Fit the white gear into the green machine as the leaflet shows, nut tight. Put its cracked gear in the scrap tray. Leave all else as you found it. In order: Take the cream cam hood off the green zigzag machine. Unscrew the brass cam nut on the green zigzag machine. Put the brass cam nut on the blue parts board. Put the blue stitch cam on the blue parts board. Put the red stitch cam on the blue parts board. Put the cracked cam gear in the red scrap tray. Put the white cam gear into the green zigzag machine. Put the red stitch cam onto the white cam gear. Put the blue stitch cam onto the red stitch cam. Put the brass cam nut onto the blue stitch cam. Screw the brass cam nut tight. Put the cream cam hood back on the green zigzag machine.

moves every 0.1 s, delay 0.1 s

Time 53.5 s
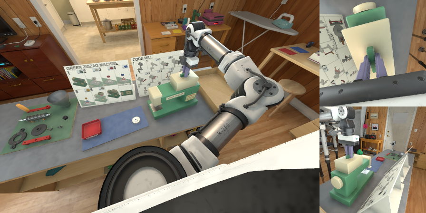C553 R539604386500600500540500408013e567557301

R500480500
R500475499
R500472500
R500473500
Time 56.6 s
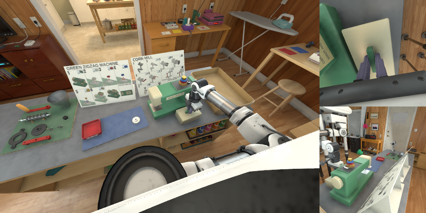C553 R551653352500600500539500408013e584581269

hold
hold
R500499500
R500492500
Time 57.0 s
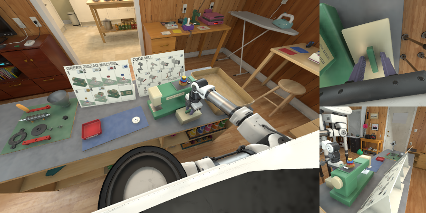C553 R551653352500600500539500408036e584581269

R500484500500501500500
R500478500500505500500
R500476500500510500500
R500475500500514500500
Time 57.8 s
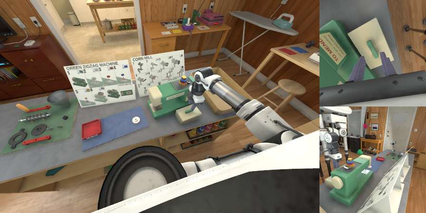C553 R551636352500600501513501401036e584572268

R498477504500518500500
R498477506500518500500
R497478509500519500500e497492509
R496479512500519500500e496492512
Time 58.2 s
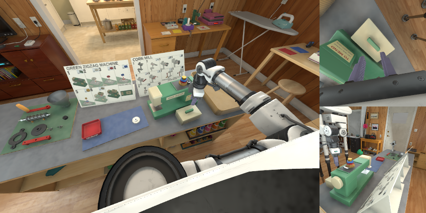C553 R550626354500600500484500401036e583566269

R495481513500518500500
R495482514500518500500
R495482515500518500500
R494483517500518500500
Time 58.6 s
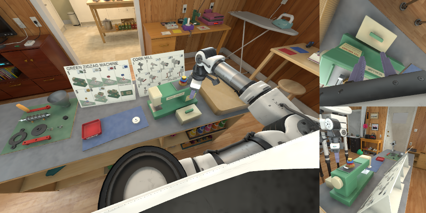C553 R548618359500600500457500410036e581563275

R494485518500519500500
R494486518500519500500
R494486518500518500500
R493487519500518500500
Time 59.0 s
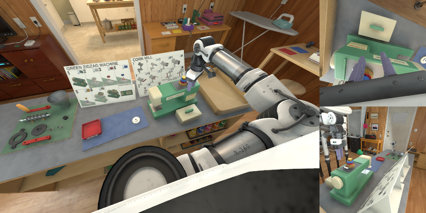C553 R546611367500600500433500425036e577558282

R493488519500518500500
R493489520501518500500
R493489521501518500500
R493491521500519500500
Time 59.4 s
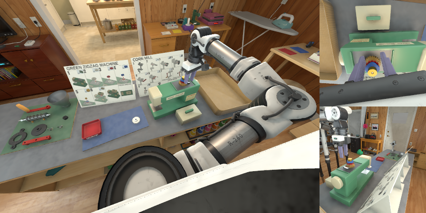C553 R543605375500600500416500446036e573554290

R493493521500518500500
R493497518500516500500
R495501514500513500500
R497502508501508500500
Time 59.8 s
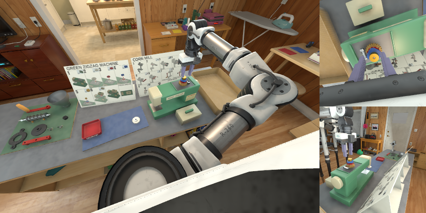C553 R540602384500600500404500471036e567552298

hold
R500500500
hold
hold
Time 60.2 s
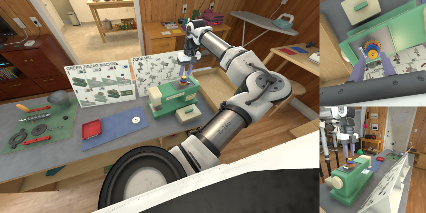C553 R539603386500600500403500478036e566552300

hold
R500508500
R500515500
R500516500
R500512500
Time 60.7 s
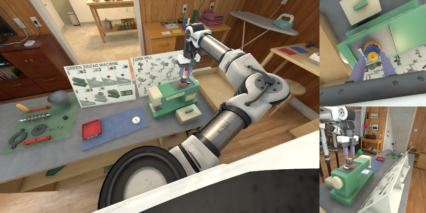C553 R539607386500600500403500477036e566554300

R500507500
hold
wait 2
R500500500500500500464
hold
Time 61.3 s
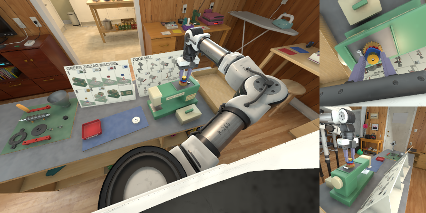C553 R539609386500600500403500477036e567555300

hold
hold
hold
hold
R501499500500488500500
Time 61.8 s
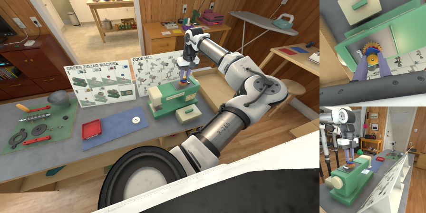C553 R539609386500600500403500477024e567555300

R501499500500468500500
R501498500500454500500
R501498500500449499500
R501497500500448499500
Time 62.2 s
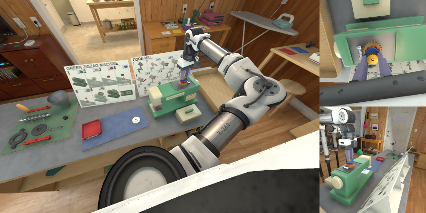C553 R539609386500600500419500441024e567557300

R501497500501449500500
R501497500501449500500
R501497500501449500500
R501497500501449500500
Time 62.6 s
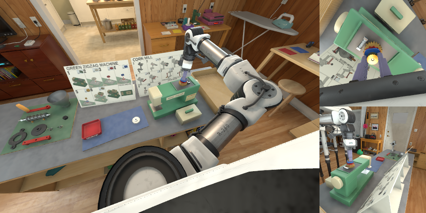C553 R539609386500600500482500402024e568559300

R501497500501448499500
R501497500501448499500
R501497501501449500500
R501497501501449500500
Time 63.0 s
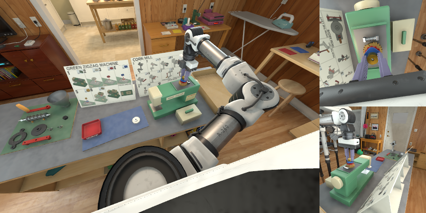C553 R539609386500600500556500417024e568561301

R501498501501449500500
R501498501501449500500
R501498501501448500500
R501498501501460500500
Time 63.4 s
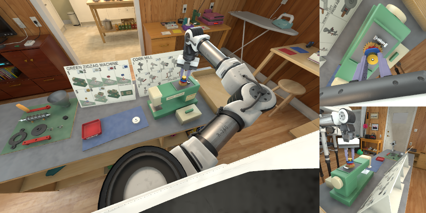C553 R539609386500600499598500478024e568563301

R501498501501481500500
hold
R501498501500499500500
hold
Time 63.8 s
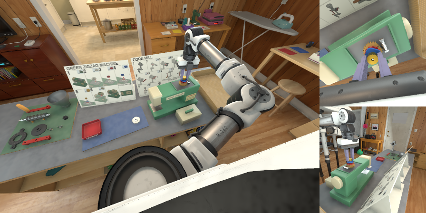C553 R539609386500600500599500514024e568564301

hold
R501498501501500500511
hold
hold
hold
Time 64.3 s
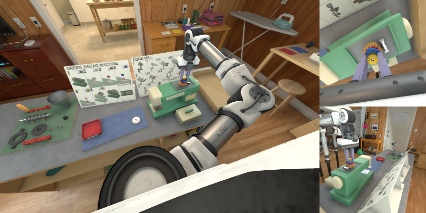C553 R539609386500600500599500515024e568564301

hold
hold
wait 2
R499499500
hold
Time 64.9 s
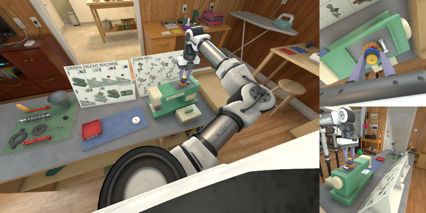C553 R539609386500600500599500514035e568564301

R500500500500512500500
R500501500500534500500
R500502500500549500500
R500502500500554501500
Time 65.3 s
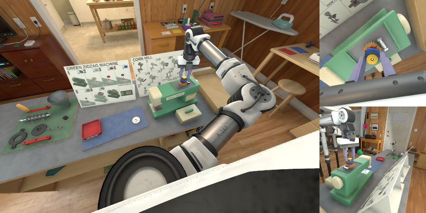C553 R539609386500600500600500491035e568563301

R500501500499555501500
R500500500499555500500
R500500500500555500500
R500500500500555500500
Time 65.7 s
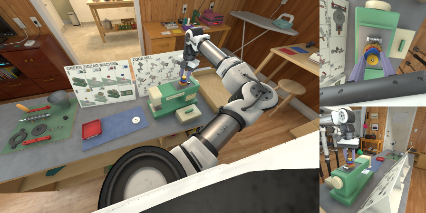C553 R539609386500600500561500421035e568561301

R500500500500555500500
R500500500500554500500
R500500500500554500500
R500500500500555501500e500497499
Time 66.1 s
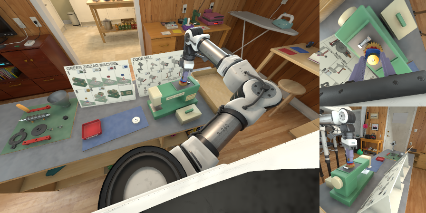C553 R539609386500600500484500401035e567559301

R500499500500555501500
R500499500500555500500
R500500500500555500500
R499501500500555500500
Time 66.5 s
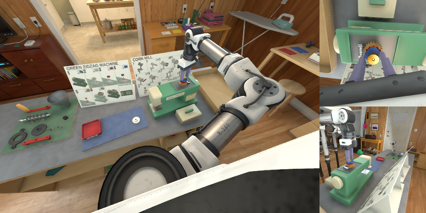C553 R539609386500600500416500445035e567556300

R500500500499555500500
R500499500499554500500
R500500500500554500500
R500500500500555500500
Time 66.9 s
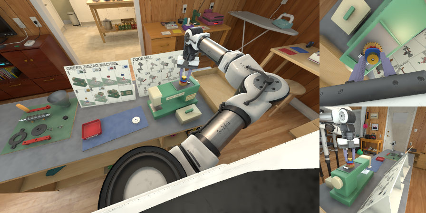C553 R539609386500600499403500524035e566553300

R500500500500555500500
R500499500500555500500
R499500500500555501500e498494500
R500500500500554500500
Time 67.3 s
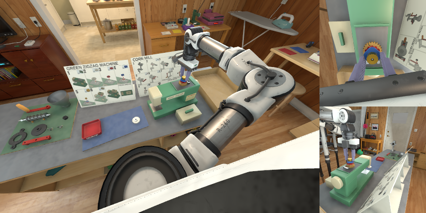C553 R539609386500600500452500588035e565549299

R500500500500554500500
R500500500500555500500e500499500
R500500500500555501500e502504500
R500500500499555501500
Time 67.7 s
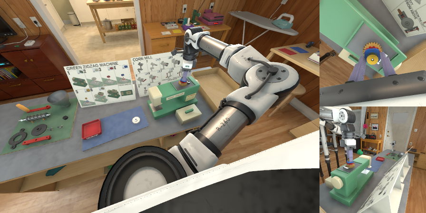C553 R539609386500600500532500595035e564547299

R500500500499542500500
R500499500500520500500
R500500500
hold
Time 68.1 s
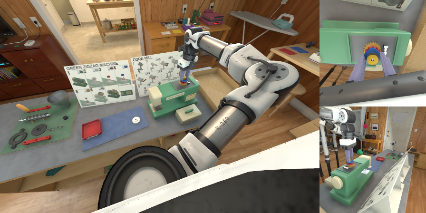C553 R539609386500600500579500561035e564545299

R500500500500500500500
hold
R500500500
R500500500500500500465
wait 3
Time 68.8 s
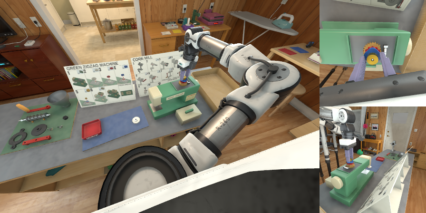C553 R539609386500600500579500561028e564545299

hold
hold
R500500500500487500500
R500499500500466500500
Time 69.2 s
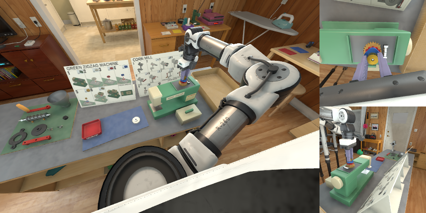C553 R539609386500600500578500563024e564545299

R500499500500451500500
R500498500500446500500
R501498500501445500500
R501498500501445500500
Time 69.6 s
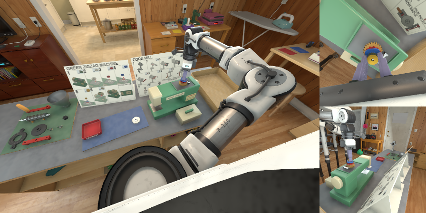C553 R539609386500600499517501599024e565549299

R501498500501445500500
R500498501501445500500
R500498501501446500500
R501498501501446500500
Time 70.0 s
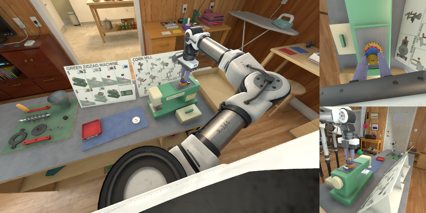C553 R539609386500600499439501579024e566552300

R501498501501445500500
R501498501501445500500
R500498501501445500500
R500498501501445501500
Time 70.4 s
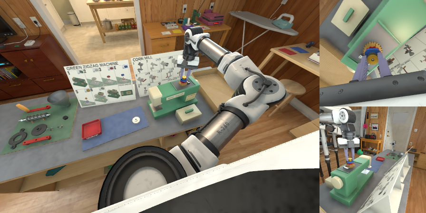C553 R539609386501600499400501509024e567556300

R500498501501445501500
R501498501501445501500
R500498501501445501500
R500498501501446500500
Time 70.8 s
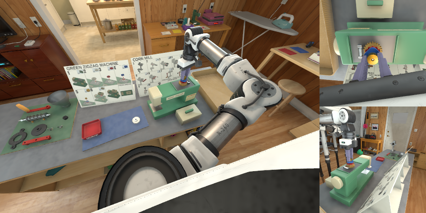C553 R539609386500600499426500433024e567559301

R500498500501446500500
R500498500501445501500
R500498500501445500500
R500498500501445500500
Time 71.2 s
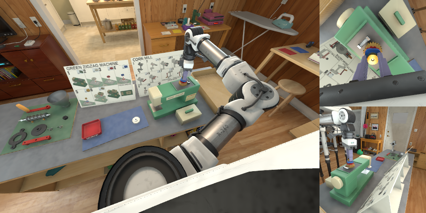C553 R539609386500600500499500400024e568561301

R500498500501445500500
R500498500501445500500
R500498500501445500500
R500498500501445500500
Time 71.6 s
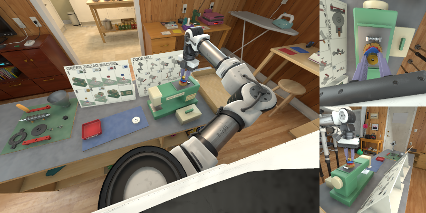C553 R539609386500600500573500431024e568563301

R500498500500445500500
R500498500500445500500
R500498500500458500500
R501498500500480500500
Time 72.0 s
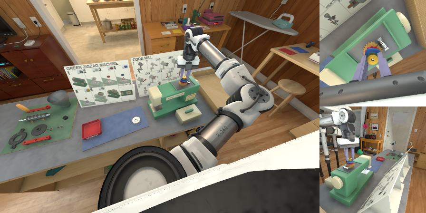C553 R539609386500600500600500505024e568564302

hold
R501498500500499500500
hold
hold
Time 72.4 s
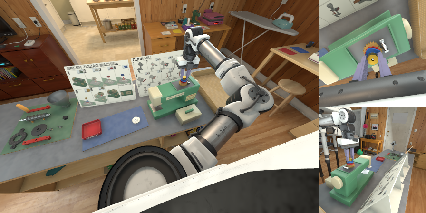C553 R539609386500600500599500515024e568565302

R500498500500501500511
hold
hold
hold
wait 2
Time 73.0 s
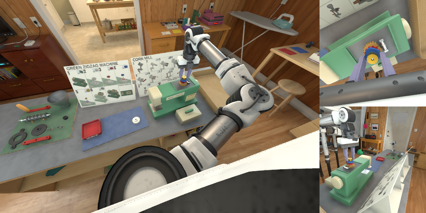C553 R539608386500600500599500515035e568564302

R500501500500512500500
R500502500500534501500
R500502500500550501500
R501501500500554500500e501500498
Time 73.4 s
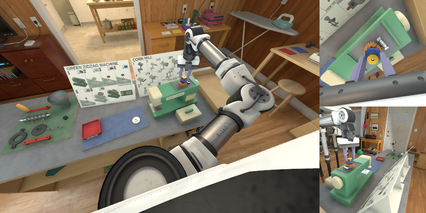C553 R539609386500600500598500481035e568564302

R500500500500555500500
R500500500499555500500
R500500500499555500500
R500500500500555500500
